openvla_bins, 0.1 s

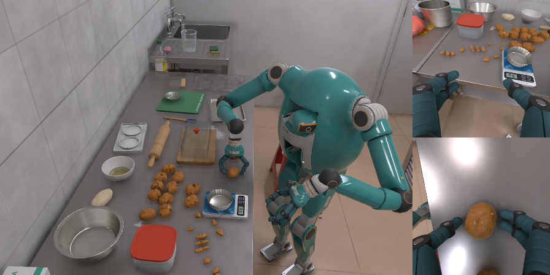R 128 163 1648, -2 91 41, -99 -8 12, 65, tips 0 -42 142, 12 40 142, -12 40 142. L 237 263 1258, -78 53 34, -3 -57 82, 79, tips 0 49 146, 12 -47 146, -12 -48 147. Base. Camera 1078, -1 -83 -56

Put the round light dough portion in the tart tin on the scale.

128 128 128 128 128 128 132 128 128 128 128 128 128 128 128 128 128 128 128 128 128 128 161 128 128 128 128 128 128 128 128 128 128 128 128
